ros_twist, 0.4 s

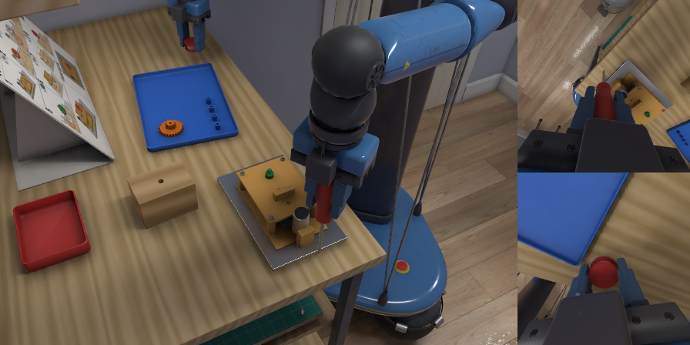R 61 -512 58, 1 0 -100, -24 -97 -1, 38. L 593 -48 209, 0 0 -100, -21 -98 0, 27. Base. Camera 1045 14 723, -66 -23 -72, -34 94 0

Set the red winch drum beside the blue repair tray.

right_twist: {linear: {x: -0.072, y: -0.004, z: -0.086}, angular: {x: 0.00, y: 0.00, z: 0.00}}
right_gripper: {position: 0.028}
left_twist: {linear: {x: 0.000, y: 0.000, z: 0.000}, angular: {x: 0.00, y: 0.00, z: 0.00}}
left_gripper: {position: 0.000}
cmd_vel: {linear: {x: 0.000, y: 0.000}, angular: {z: 0.000}}
